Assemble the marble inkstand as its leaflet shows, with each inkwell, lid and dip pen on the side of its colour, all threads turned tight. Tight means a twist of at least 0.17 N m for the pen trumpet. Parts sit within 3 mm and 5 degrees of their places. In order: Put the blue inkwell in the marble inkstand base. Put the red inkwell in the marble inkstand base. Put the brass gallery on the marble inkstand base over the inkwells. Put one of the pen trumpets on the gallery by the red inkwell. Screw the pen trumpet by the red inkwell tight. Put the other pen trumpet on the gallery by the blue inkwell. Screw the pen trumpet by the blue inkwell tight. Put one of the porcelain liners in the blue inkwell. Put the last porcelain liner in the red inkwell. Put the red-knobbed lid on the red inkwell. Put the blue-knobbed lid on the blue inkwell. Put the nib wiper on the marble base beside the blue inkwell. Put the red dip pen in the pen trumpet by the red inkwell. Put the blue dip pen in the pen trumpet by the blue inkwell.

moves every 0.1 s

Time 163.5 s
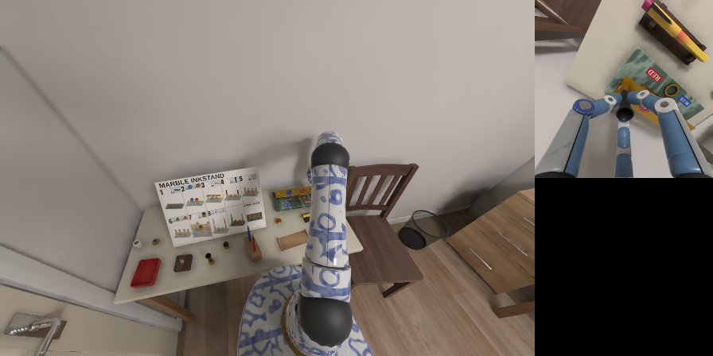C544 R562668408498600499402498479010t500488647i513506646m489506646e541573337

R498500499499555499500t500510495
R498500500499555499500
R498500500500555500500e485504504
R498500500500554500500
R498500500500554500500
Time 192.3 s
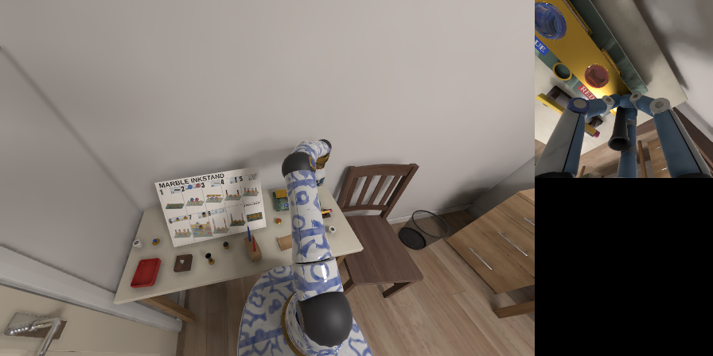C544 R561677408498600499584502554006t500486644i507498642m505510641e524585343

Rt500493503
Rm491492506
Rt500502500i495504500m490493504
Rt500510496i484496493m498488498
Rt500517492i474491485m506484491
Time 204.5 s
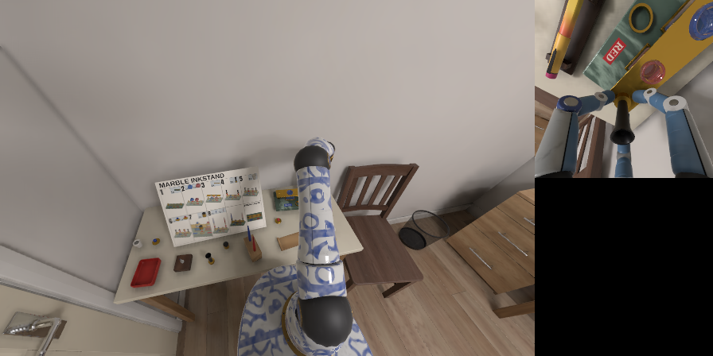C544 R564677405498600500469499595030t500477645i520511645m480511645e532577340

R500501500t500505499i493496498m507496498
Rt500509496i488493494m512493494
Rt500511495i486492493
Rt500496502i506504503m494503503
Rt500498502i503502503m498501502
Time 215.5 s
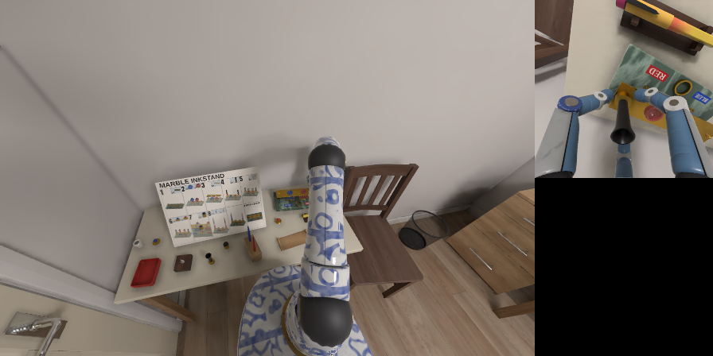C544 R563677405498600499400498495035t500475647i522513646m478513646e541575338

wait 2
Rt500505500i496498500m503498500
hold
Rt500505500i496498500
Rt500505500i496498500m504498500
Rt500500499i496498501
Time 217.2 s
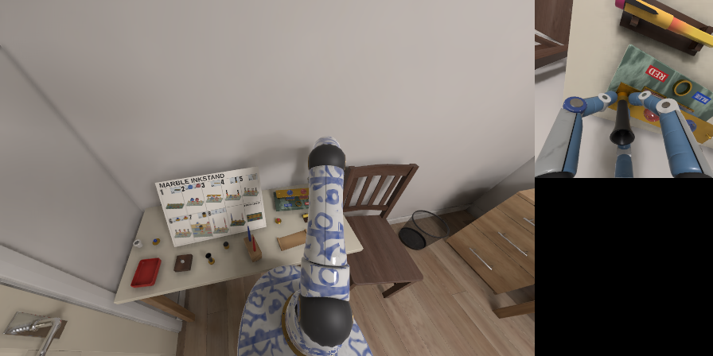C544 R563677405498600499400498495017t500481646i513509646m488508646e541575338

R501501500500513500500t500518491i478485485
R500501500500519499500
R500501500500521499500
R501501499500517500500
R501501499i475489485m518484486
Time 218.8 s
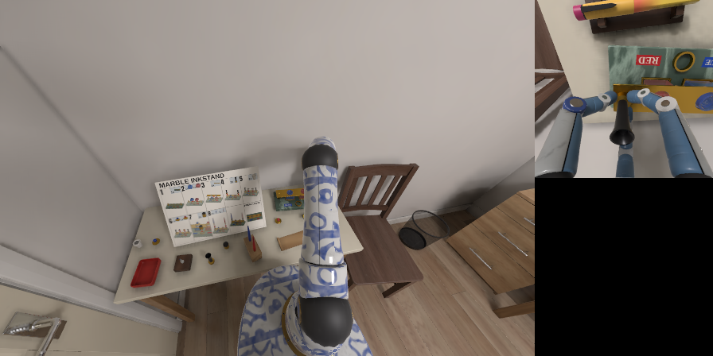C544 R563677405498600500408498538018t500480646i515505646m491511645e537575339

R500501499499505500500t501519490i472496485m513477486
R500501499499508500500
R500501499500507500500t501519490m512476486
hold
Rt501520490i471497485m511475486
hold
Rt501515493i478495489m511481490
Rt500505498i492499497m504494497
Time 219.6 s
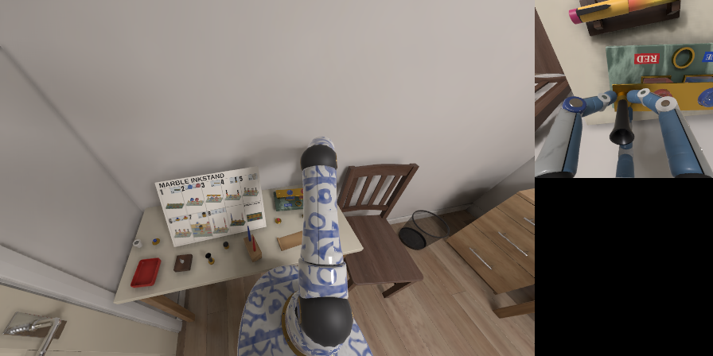C544 R563677405499600499410499544018t500480646i515505646m491511645e536576339

Rt500499500i501500500m499500500
Rt500499500i501501500m499500500
Rt500498500i502502500m498500500
Rt500498500i502502500m498500500
Rt500494500i507505501m492502501
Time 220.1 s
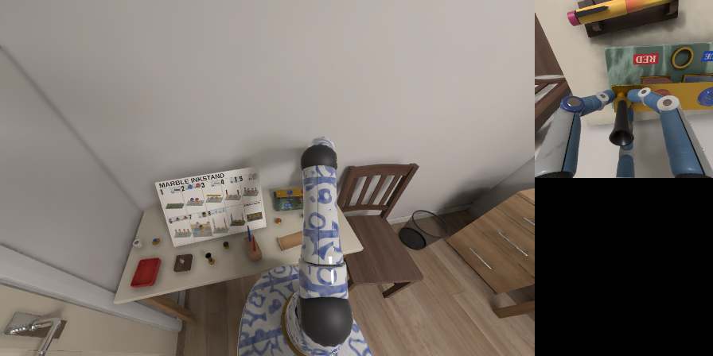C544 R563677405498600499411499545023t500477647i517505645m489513645e536576339

Ri508508501m487503501
R500500500t500497500i509510501m485503501
R500500500i507510501m486502501
Ri505507501m489501501
R500500500i503505501m494499501
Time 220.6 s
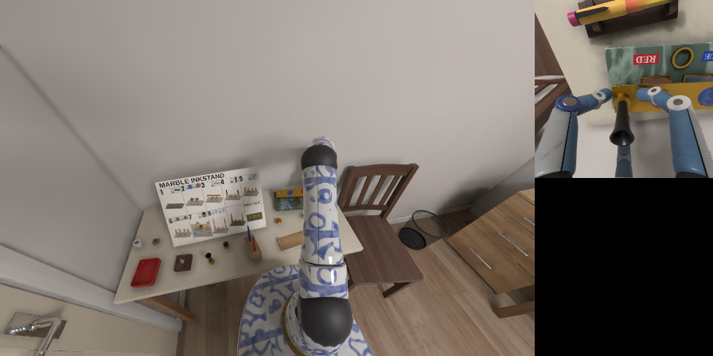C544 R563677405498600499411499545043t500473647i525515646m473515646e536576339

R500496500m502499501
R500482500i502502502m505499501
R499467499i499498501m505499500
R492455494500498500500i497496500
R483450487500497500500i496496499
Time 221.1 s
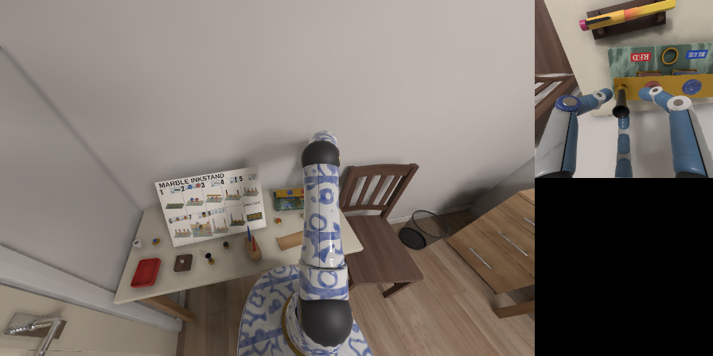C544 R562665404498600500410499544042t500473647i526516647m476514647e535569335

R469458477500494500500i497497499
R456471468499492500500
R446482463499491500500
R443487460499491500500
R444490459499491500500e478473463
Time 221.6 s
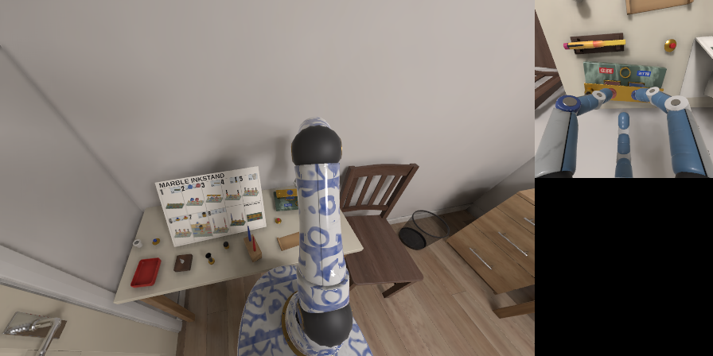C544 R542651390499600500406499534039t500473647i524514647m476514647e524550317

R443492459499490501500e481477464
R444494460499490501500
R444495461499491500500
R444496460499491500500
R443496459499491500500
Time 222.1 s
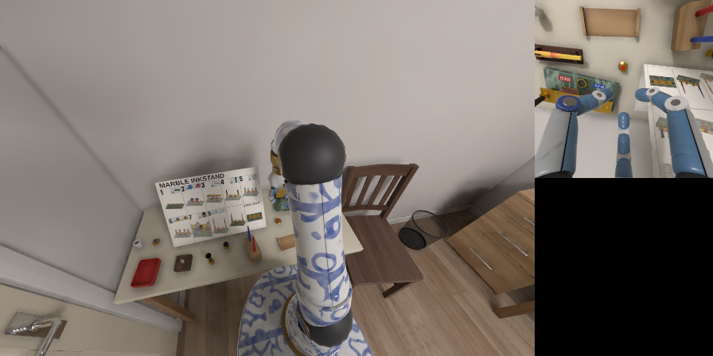C544 R510647366499600500401499516039t500473647i524514647m476514647e517540298

R442497459499491500500
R441497458499490500500
R443498460500490501500
R443499460500491501500
R443500460499491501500
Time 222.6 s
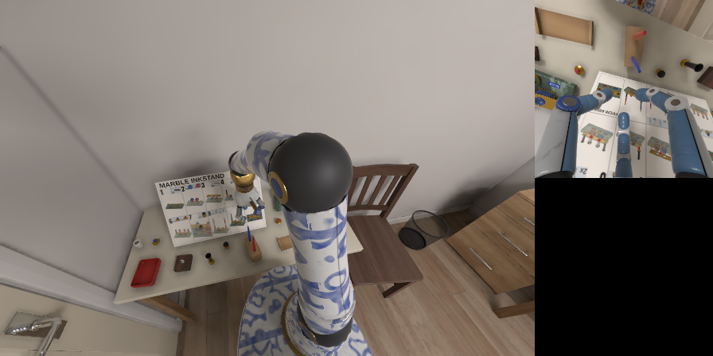C544 R483646347500600501400500500039t500473647i523514647m476514647e514536286

R444500461499491500500
R443501459499491500500
R443504459500491501500
R448509463500491501500e476507495
R455514468499492501500
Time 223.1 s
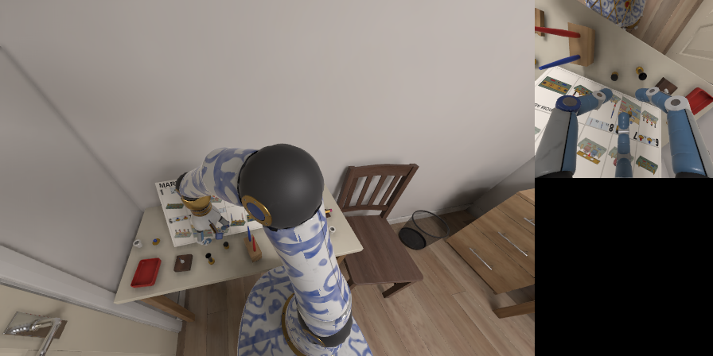C544 R451648324500600500402501482039t500473647i523514647m476514647e504538283

R470522479499495501500
R485528490500498501500
R495531497500499501500
R499532499
R500533500
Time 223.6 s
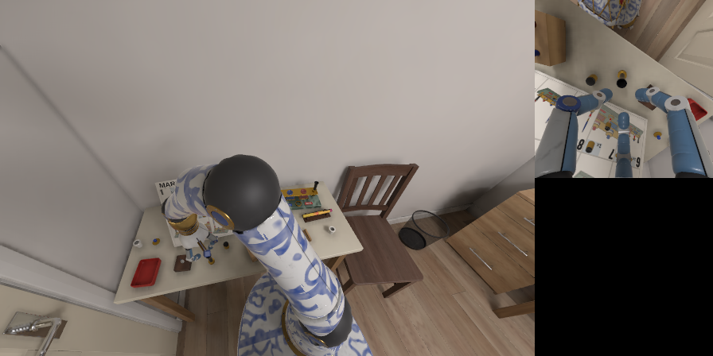C544 R442662317500600500403500477039t500473647i524514647m476514647e493544286

R500531500
R501523500
R501514500
R501506500
R500502500
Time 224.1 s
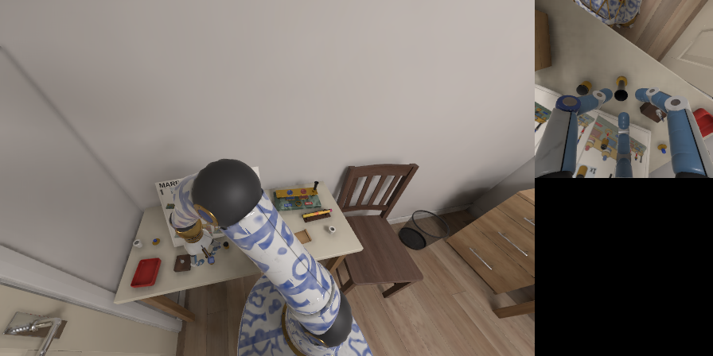C544 R442673317500600500403500477039t500473647i524514647m476514647e488548290

hold
hold
hold
R502505500t500502500i499499500m502499500
R503512500500500501500t500504499i495497499m505497499
R502518500t500502500i498499500m502499500
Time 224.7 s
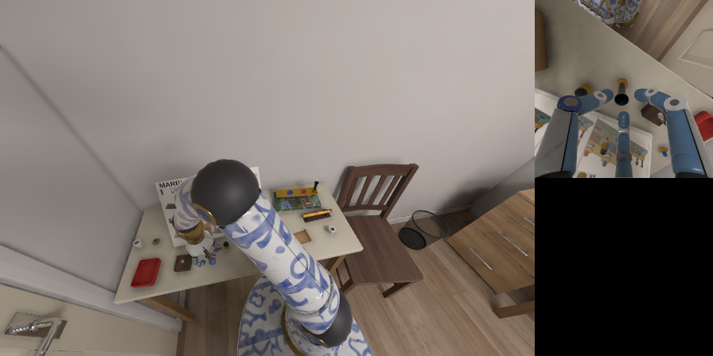C544 R443676317499600500403499477034t500475646i521512646m479512646e487549290

R501521500499500501500t500502499m502499499
R501517500t500505499i495497498m505497498
R501511500t500501500i499500500m501500500
R500504500t500502499i496497498m504498499
Rt500499501i501501501m498501501
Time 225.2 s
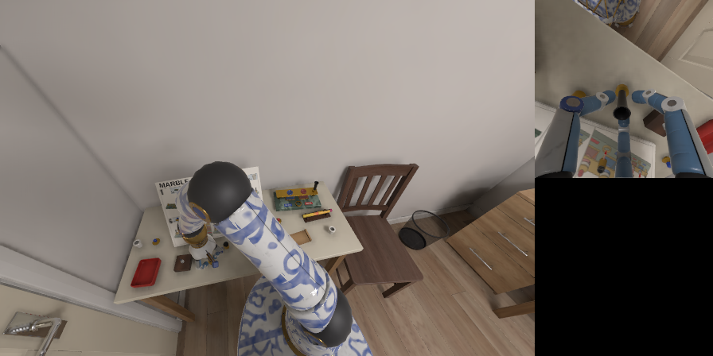C544 R443683317499600499403498478027t500478645i518511645m482511645e484553294

R500500500t500502500i498499500m502499500
Rt500505499i495497498m505497498
Rt500501501i500500501m500500501
Rt500503501i498499501m502499501
Rt500502501
Rt500505500i497498501m503498501
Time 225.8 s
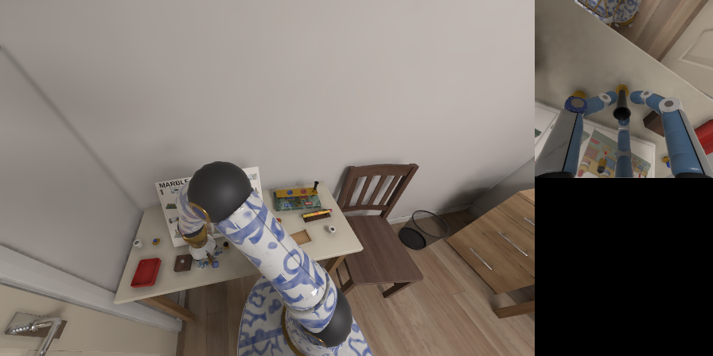C544 R443683317498600499403498478022t500482647i516510646m484509646e484553294

Rt500505500i496498500m504498500
Rt500505500i496498500m504498500
Rt500505500i496497500m505497500
Rt500499500i496497500m500499500
Ri496497500
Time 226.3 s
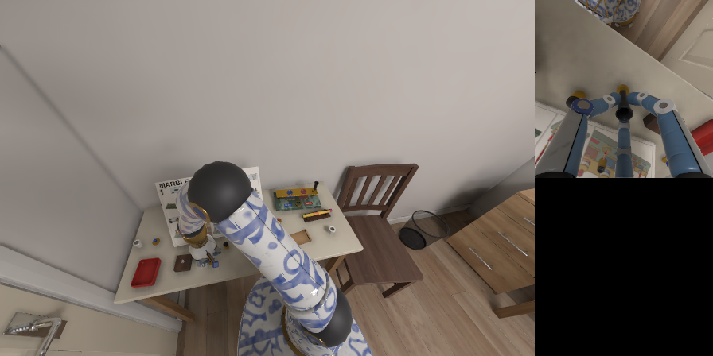C544 R443682317498600499403498478013t500486647i512507647m487508648e484553294

Rt500504498i497498498m505497497
Rt500510496i494497496m510495495
Rm510495495
R500498500i494497496
R500492500500499500500t500507497m509493495
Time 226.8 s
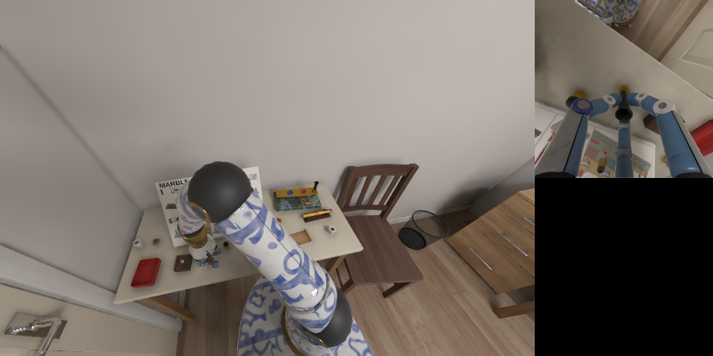C544 R443683317498600499403498478011t500487646i511506646m488508647e484553294

R501482501500498500500i493496496
R504465504500495500500
R507450508501491500500e530476486
R514442515501488500500e535476486
R520442522500487499500t500508497i492495496m510492495e537479489
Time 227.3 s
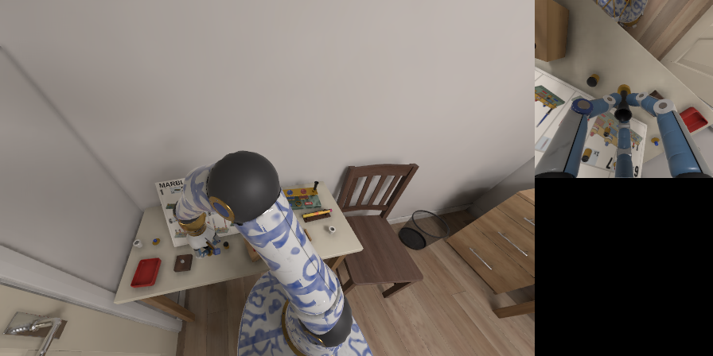C544 R446663321498600500406498465011t500487647i510507646m487508647e496543288

R527445530500486499500t500509496i491494495m511492494
R532452535500486499500m512491494
R536457539500485499500t500510495
R539462543500485498500
R541468545500485498500
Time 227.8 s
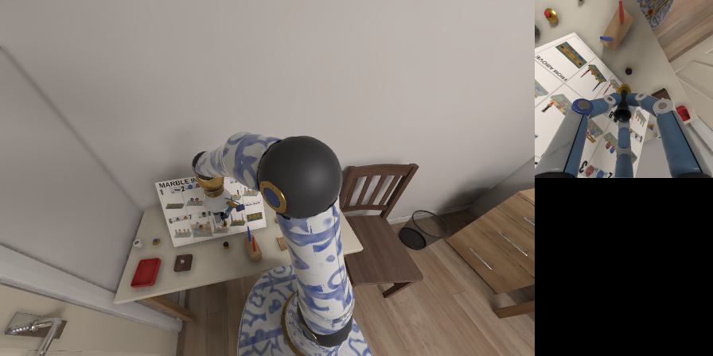C544 R461640337498600500417498444010t500487647i510506646m488508647e512537286

R543472547500486499500
R544477548500486499500
R545481550500485499500
R545486550500486499500
R545490550501486499500
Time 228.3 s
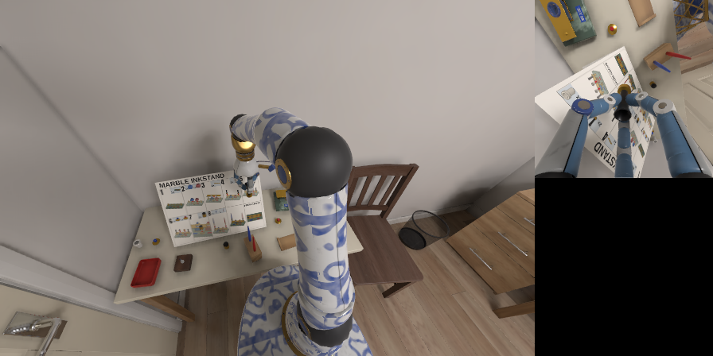C544 R486626365499600499437498423010t500487647i510506646m488508647e517538294

R545495550501486499500
R545501550501485499500
R543509549501486499500
R542518546501486499500e506522537
R535530539501487499500
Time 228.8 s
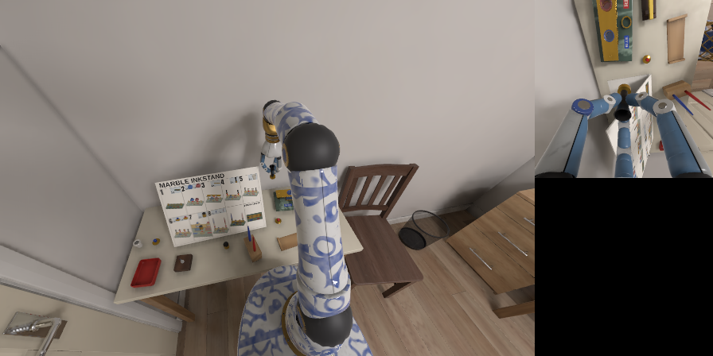C544 R507627389499600499457499410010t500487647i510506646m488508647e521548313

R525540529501488499500
R513542516501492500500m511491492
R505539507501496500500
R501536501
R499533500
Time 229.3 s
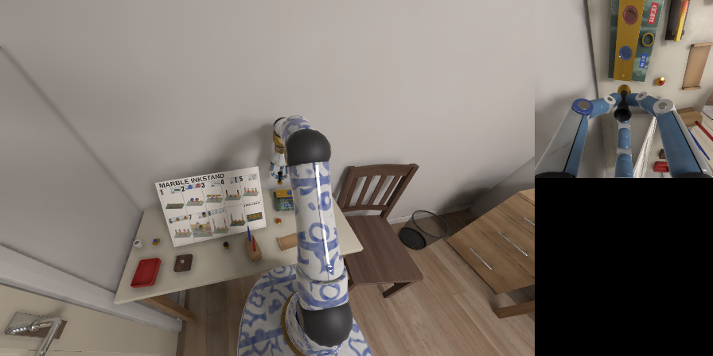C544 R516649399500600499471499404010t500487647i510506646m488507646e523557324

R499532500
R500530500501500500500
R500523499
R500514499
R500507500t499508496i494496497m510492495
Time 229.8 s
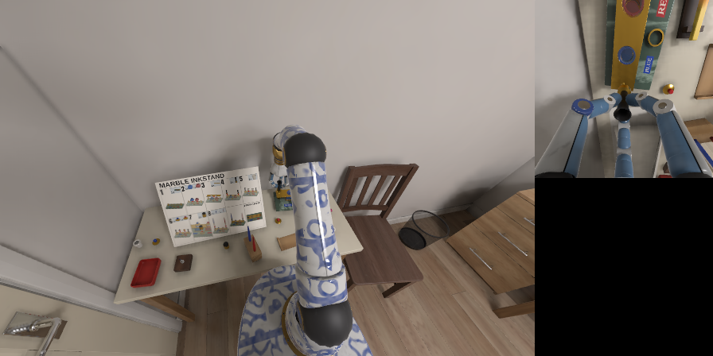C544 R516663399500600499471499404010t500487647i510506646m488507646e522561328

R500502500t499507497i496497498m508493496
hold
Rt499508496
hold
hold
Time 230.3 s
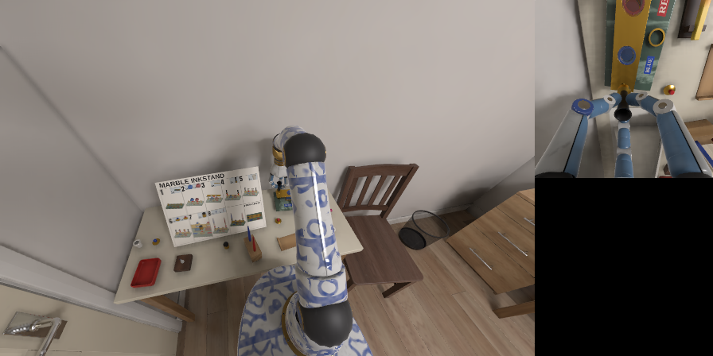C544 R516663399500600500471500404011t500487647i511506646m487508647e522561328

R501501500
R502503500501500501500
R502505500501500503500
R502505499501500503500m509493495
R502506499501500502500
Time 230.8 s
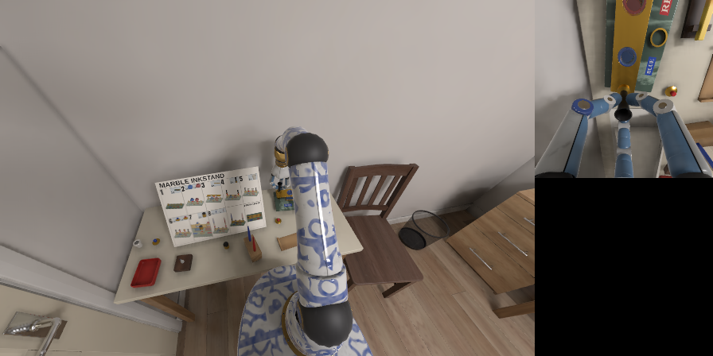C544 R517665399497600501470500404011t500487647i511506646m487508647e524561329

R501506500
R500506500
R500505500
hold
hold
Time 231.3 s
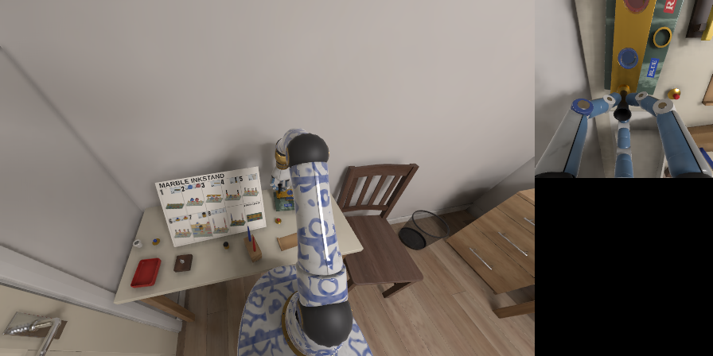C544 R517668399496600502471500404011t500487647i511506646m487507647e524562329

Ri495497497m510492494
Rt499510495i494496496m511492493
Rt499511495i492495496m512491493
Rt499511495i493496496
R500500499500503500500t499511495e495501500
R499500500498520499500t499511495e488503501
R498499500496540498500
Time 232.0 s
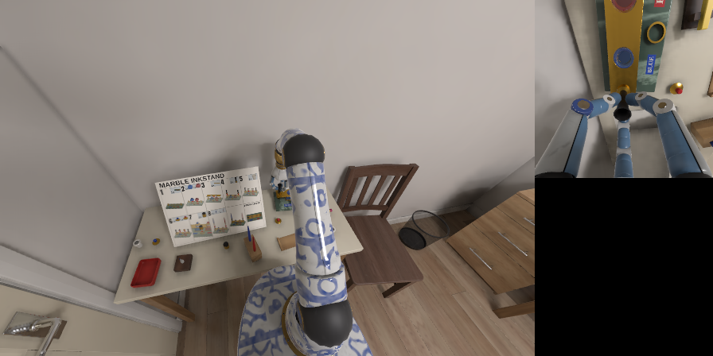C544 R517668399498600500452499412010t500487647i511505646m488507647e522562329

R498499500497550498500
R499500499499551499500
R499499499500550500500
R500499499500550500500e484504499
R500500499499551500500
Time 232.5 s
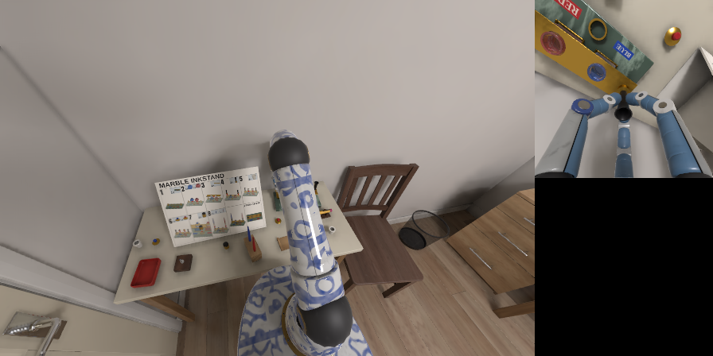C544 R517668399499600499401498486011t500487647i511505646m488507647e514564329

R499499499499551499500
R500499500500551499500
R499499499500550500500
R499499499500550500500
R500499499500551500500e484506499
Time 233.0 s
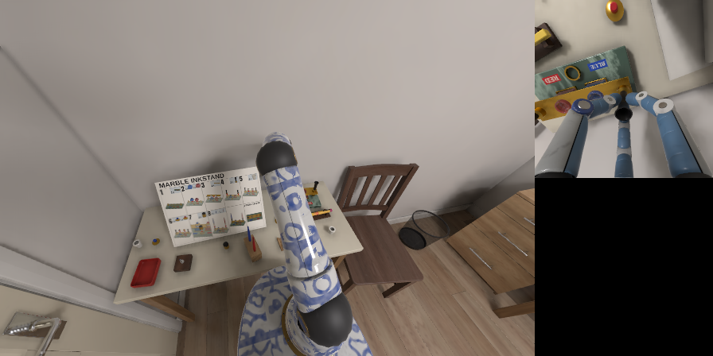C544 R516668399499600499430500572011t500488647i511506646m488508647e507566329

R500499499500551500500
R499499499500547500500
R500499499500530500500
R500499499500511500500t499510495i492497497m511490493
hold
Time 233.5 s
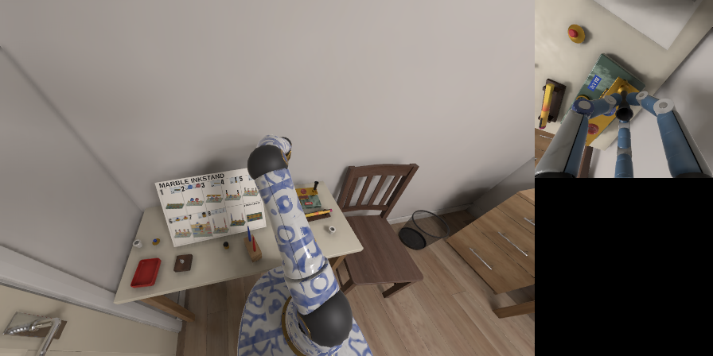C544 R517668399499600499479501598011t500488647i512506646m488508647e502569328

hold
R500500499502475501500t499507496i493497497m508492495
R500500499505451503500t500503499i498499499m503497499
R501500498507441503500t500499500i501500500m500501500
R502501499508440502500t500499500i503500500m500502500e523485496
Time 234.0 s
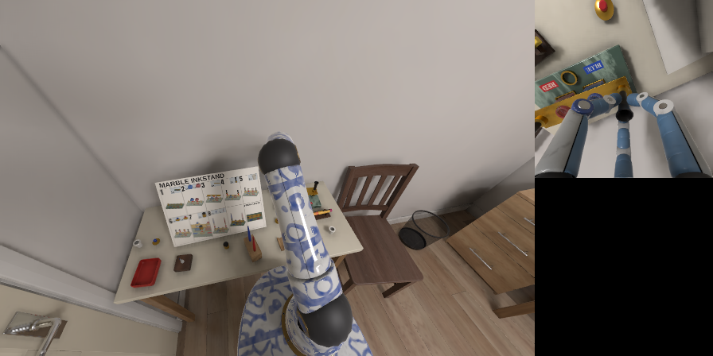C544 R517668399494600505423492563013t500487647i511508647m486508648e509564328

R501501499510440501500t500498500i503500500m500502499
R501501499511442500500t500498500i503501500m499502499
R501501499512441499500t500494499i505502500m496503499
R501501500512442498500t500494500m496502500
R501501500514442496500m498500500e526493497
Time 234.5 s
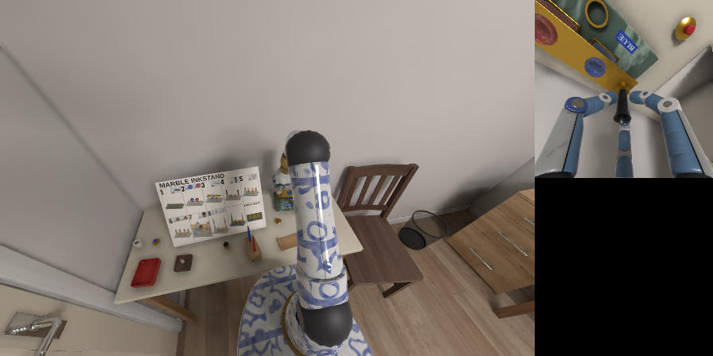C544 R517669399484598515409491460024t500480647i516509647m483511647e523558326

R501501499514447496500t500499500
R500499499510465497500
hold
hold
hold
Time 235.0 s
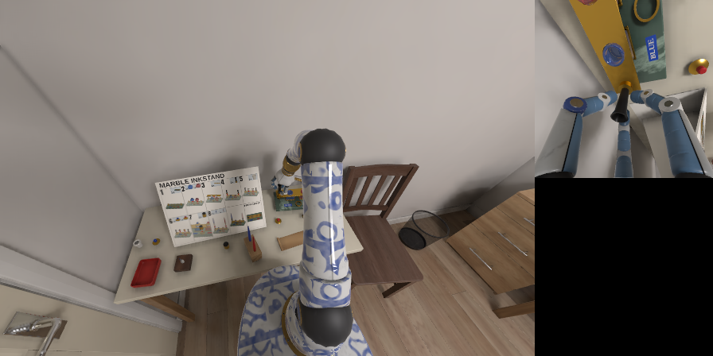C544 R517669399480596519432501426024t500480647i517510647m483510647e530556325

hold
hold
Rt500505500i495498500m504497500
hold
Rt500505500i495498500m504497500
Ri495497500m505497500
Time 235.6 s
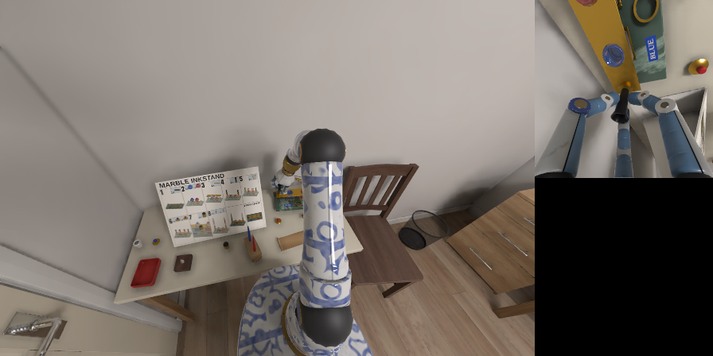C544 R517669399480596519432501427015t500484647i513508647m486508647e530556325

Rt500499500i496497500m505498500
Rt500499500i495497500m501500500
Rt500504499i497498498m504498498
Rt500508497i493496496m507496496
Rt500509496i493496495m509495495
hold
R500500500497512503500t500507497
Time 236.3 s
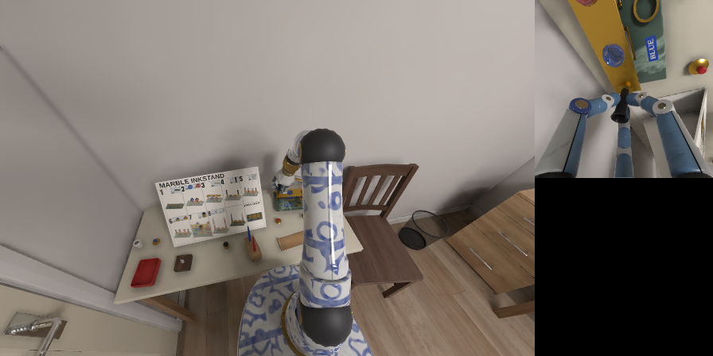C544 R517669399480596519431500428011t500486646i510506647m488507647e530556325

R500499499493535507500m507494496
R499499499490552510500
R499499499489558511500t500507497i492496496m508492495
R500499499489559512500t500508496i491496495m509492494e481501499
R500499499489558512500t500509496i489495494m510491493
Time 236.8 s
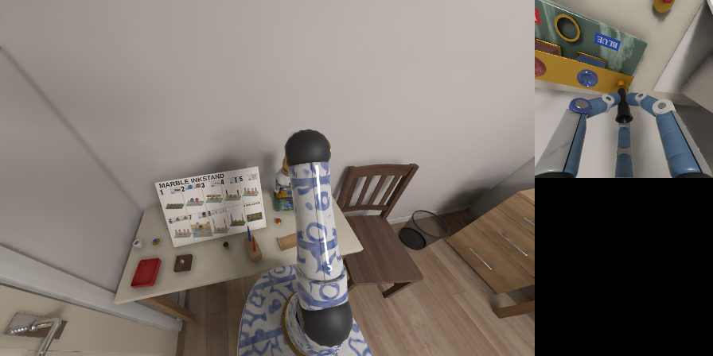C544 R517669399481596519404477516011t500486646i510506646m489508647e523557324

R500499498489557512500m510490493
R500499498489558513500
R500499498488558513500e482504499
R500498499488558512500
R500498499489558512500i490496494m509487493
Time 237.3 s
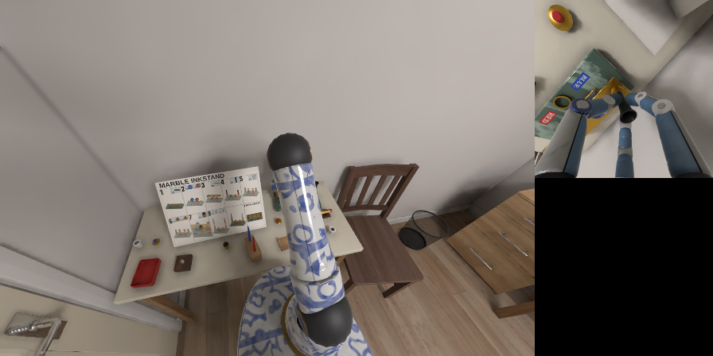C544 R517669399480596519475476594010t500487646i510505646m489510647e514559324

R500499498489558512500
R500499498488558512500
R500499498488559512500i488497494m508486493
R500498497489558512500e483506499
R500498497489558512500
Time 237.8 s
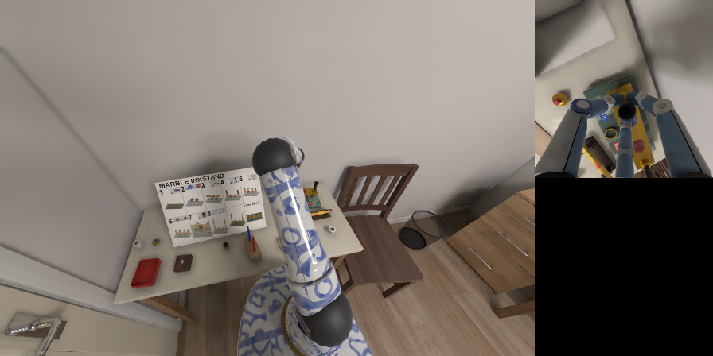C544 R517669399481596520574501567010t500487646i511506647m490509646e506562324

R499499498489558512500i487497493m506485494
R499499498489558513500
R499499498489557512500e486508499
R498499498488558512500
R498499497489558512500
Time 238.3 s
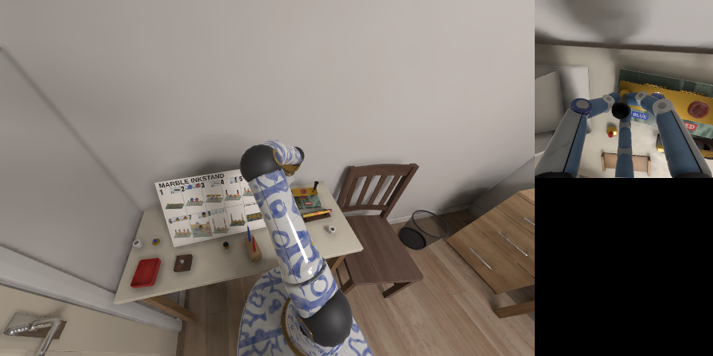C544 R517669399481596519591524466010t500486647i511505646m490508646e498566324

R497499498489558513500i487499494
R497499498489558513500e487509500
R497498498489557512500m505488495
R497499498489558512500
R497499499489558513500i488496494m508492495
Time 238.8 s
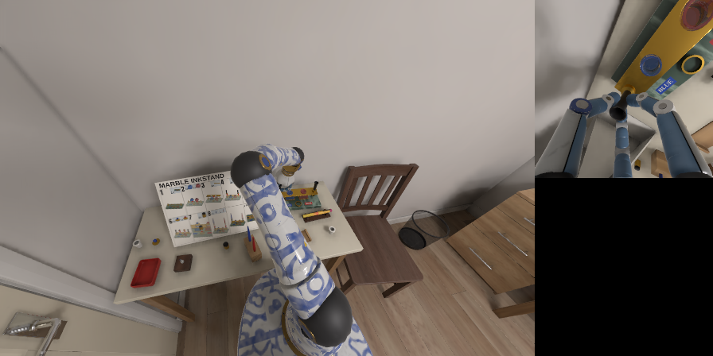C544 R517669399481596519507521402011t500485647i509507646m487503646e492570324

R497499499491545510500i489496494m509494495e493508501
R497499499495522505500
R498499500499505502500i490495495m510495495
R498499500500500501500
hold
hold
